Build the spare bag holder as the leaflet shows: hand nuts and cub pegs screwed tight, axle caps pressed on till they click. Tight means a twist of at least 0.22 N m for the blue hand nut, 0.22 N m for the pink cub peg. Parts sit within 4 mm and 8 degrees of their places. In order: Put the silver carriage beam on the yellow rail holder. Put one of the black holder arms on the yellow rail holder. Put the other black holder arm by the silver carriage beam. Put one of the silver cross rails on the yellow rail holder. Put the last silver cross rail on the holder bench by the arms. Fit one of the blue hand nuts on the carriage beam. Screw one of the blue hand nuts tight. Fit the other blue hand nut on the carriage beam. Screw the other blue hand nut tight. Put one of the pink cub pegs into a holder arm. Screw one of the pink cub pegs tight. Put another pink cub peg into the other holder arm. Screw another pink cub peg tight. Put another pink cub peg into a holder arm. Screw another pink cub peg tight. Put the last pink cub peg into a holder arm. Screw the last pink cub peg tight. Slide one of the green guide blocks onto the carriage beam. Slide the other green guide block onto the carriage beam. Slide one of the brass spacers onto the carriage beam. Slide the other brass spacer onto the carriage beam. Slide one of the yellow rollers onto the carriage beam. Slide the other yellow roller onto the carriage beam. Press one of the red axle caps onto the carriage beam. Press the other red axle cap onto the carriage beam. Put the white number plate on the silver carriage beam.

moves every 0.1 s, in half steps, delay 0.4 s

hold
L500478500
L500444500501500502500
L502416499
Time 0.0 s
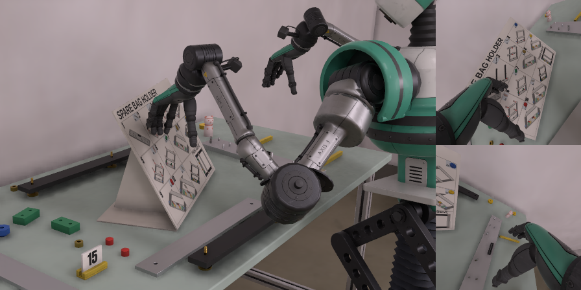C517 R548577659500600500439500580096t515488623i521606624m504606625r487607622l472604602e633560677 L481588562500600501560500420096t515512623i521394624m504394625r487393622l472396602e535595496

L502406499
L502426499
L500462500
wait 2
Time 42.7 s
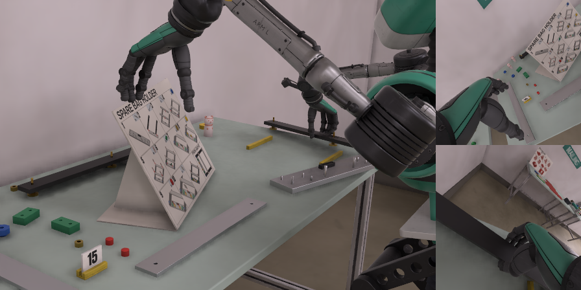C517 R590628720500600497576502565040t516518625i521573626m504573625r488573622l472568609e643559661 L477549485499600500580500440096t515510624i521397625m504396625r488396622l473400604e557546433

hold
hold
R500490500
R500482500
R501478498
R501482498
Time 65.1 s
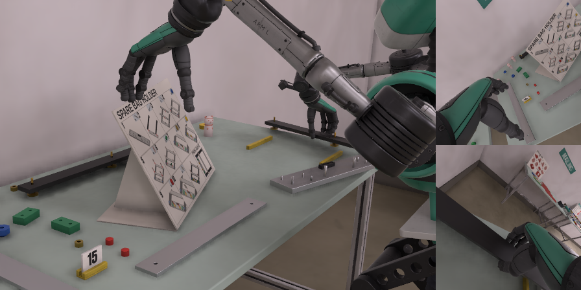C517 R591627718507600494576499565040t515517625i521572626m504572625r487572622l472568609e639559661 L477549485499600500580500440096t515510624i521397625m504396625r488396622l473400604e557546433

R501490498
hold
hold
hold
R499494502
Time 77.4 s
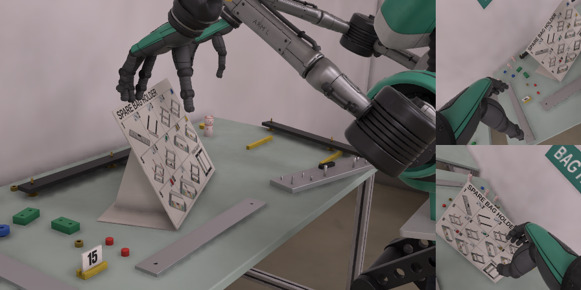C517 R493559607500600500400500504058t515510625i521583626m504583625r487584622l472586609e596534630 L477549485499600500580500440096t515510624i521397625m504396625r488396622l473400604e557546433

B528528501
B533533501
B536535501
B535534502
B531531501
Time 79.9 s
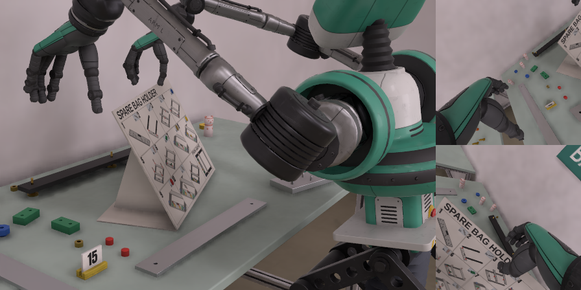C517 R458564600500600500400500504047t515515625i521577626m504577625r487578622l472580609e560536626 L442549478499600500581500441096t515510624i521397625m504396625r488396622l473400604e522546426

R500500500t499500500i500499500m500499500r500498500l500498500
R500514500502500501500t500501500
R500530500i500499500
R500546500
R500550500
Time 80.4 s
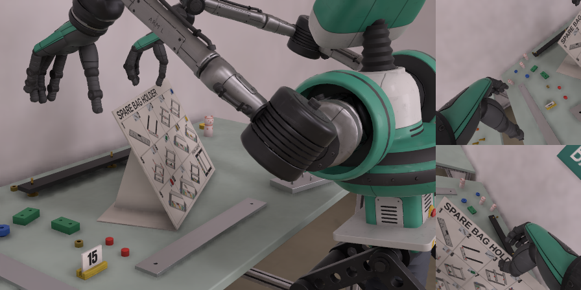C517 R458564600500600500400500504043t515518624i521576626m504576625r487577622l472579609e560537626 L442549478499600500581500441096t515510624i521397625m504396625r488396622l473400604e522546426

R500542500
R502528501
R502514501
hold
R501502498
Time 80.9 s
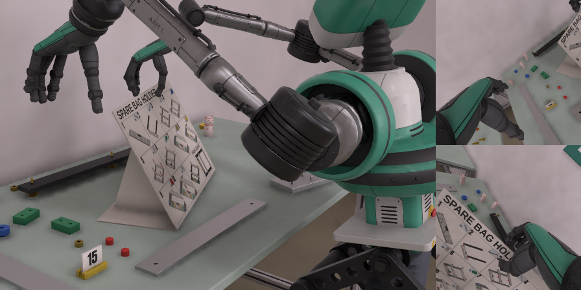C517 R458572600500600501400500504040t515519624i521574625m504574625r487575622l472577609e561540628 L442549478499600500581500441096t515510624i521397625m504396625r488396622l473400604e522546426

hold
hold
hold
Rt500505500i500495500m500495500r500494500l500495500
hold
Rt500505500i500494500m500495500r500494500l500495500
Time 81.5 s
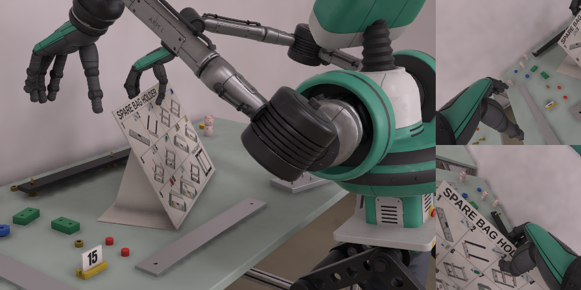C517 R458576600500600501400499504040t515519624i521574625m504574625r487575622l472577609e561542630 L442549478499600500581500441096t515510624i521397625m504396625r488396622l473400604e522546426

Rt500504500i500494500m500495500r500494500l500495500
Rt500504500i500494500m500495500r500494500l500495500
Rt500505500i500494500m500495500r500494499l500495500
Rt500505500i500494500m500495500r500494499l500495500
Rt500505500i500494500m500495500r500494500l500495500
Rt500505500i500494500m500495500l501495500
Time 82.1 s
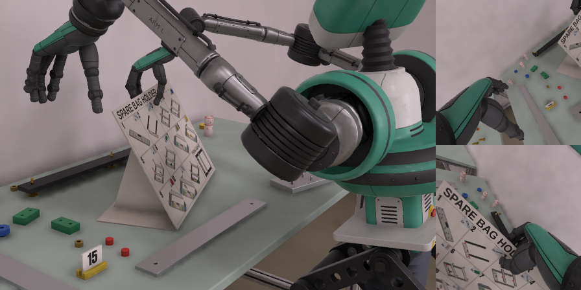C517 R458576600500600501400500504026t515525625i521566626m504567625r487567622l472570609e561542630 L442549478499600500581500441096t515510624i521397625m504396625r488396622l473400604e522546426

Rt500505500i500494500m500495500r500495500l501495500
Rt500505500i500494500m500495500r500494500l500495500
Rt500505500i500499499m500495500r500495500l500495500
Rt500501500m500495500r500496500l500495500
Rt500504499i500495499m500500499r500496500l500494500
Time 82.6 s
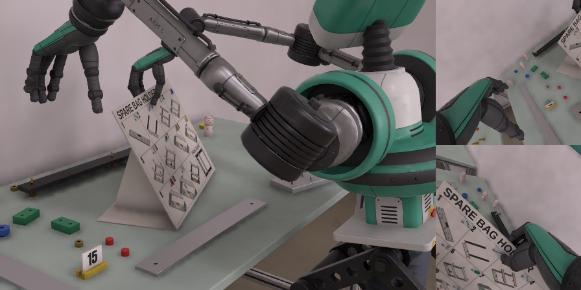C517 R458576600500600501400500504012t515532625i521558626m504560625r487558622l472563609e561542630 L442549478499600500581500441096t515510624i521397625m504396625r488396622l473400604e522546426

Rt501517494i499488497m500498498r500496500l500494500
Rt503531486i498481492m500495496
Rt505540479i498476489m500491496l501498499
Rm500494497l502497499
Ri501480491r500498499
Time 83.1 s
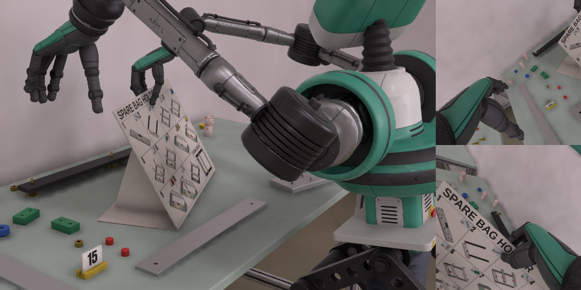C517 R458576600500600501400500504005t515534625i521556626m504553625r487551622l472555609e561542629 L442549478499600500581501441096t515510624i521397625m504396625r488396622l473400604e522546426

Rr501493497
Rt505537480l502497499
Rr501496498
Rr501498499l501497499
R500500500
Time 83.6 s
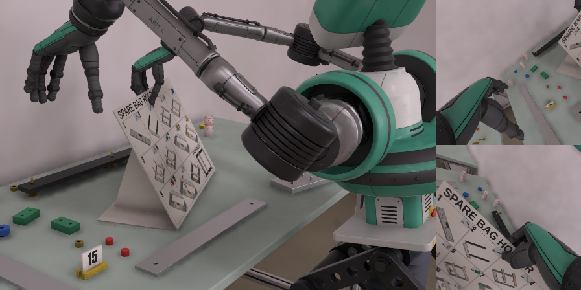C517 R458576600501600501400501504000t515537624i520553625m504550623r487549622l472552610e560542629 L442549478499600500581501441096t515510624i521397625m504396625r488396622l473400604e522546426

R504498499e512490508
R514492496e519490514
R525486493t503537480r501496498e525490520
R536482492e531492527
R545478489e535486528
R554478488e541486530
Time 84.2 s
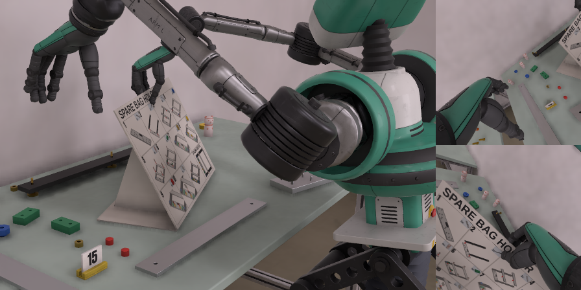C517 R459576600501600500400501504000t516537624i522552625m504550623r487548622l473552610e561541629 L442549478499600500581500441096t515510624i521397625m504396625r488396622l473400604e522546426

R559476487e540484527
R556480488e540486525
R550482488t503535481m501494497l500499499
R538486491
R525490495
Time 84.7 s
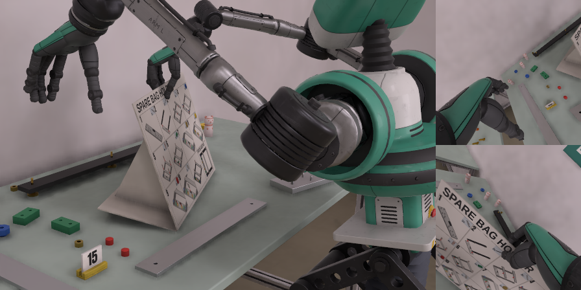C517 R470571598500600501400500504000t516538624i522552625m504550623r487548622l473550609e568538635 L442549478499600500581500441096t515510624i521397625m504396625r488396622l473400604e522546426

R511494497
hold
hold
Rr501496498
hold
